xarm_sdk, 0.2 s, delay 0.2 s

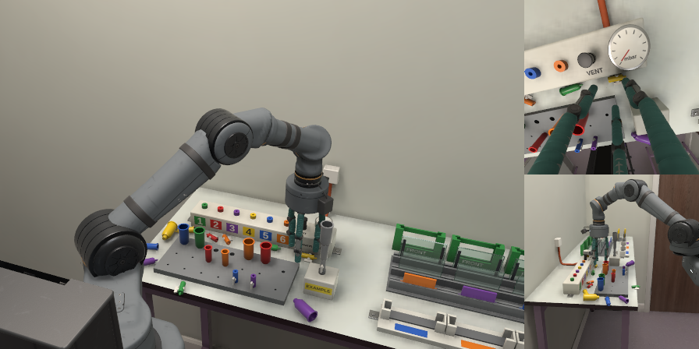R 570 -195 865, 0 0 -100, 49 -87 0, 57. Base. Camera -390 -394 1641, 82 27 -50, 32 -95 2
arm.set_servo_cartesian([569.9, -195.0, 864.9, -179.8, -0.1, 29.3])
arm.set_gripper_position(381)
base.move(0.0, 0.0, 0.0)

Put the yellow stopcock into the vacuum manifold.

arm.set_servo_cartesian([571.4, -201.2, 863.7, -179.9, -0.2, 28.9])
base.move(0.1, 0.0, 0.0)
